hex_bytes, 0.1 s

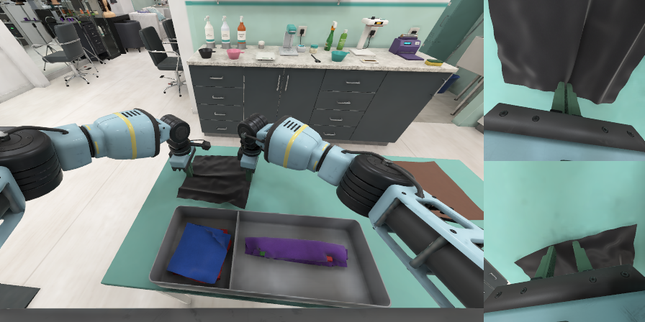R 32 501 419, 0 100 1, -25 1 -97, 33. L -201 513 432, 1 100 0, -12 0 -99, 2. Base. Head 0 46. Camera 1346, 0 72 70, 100 0 0

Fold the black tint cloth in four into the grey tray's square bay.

7FB81681F8087FC7EEB30800800800800800800F8C800800800800800
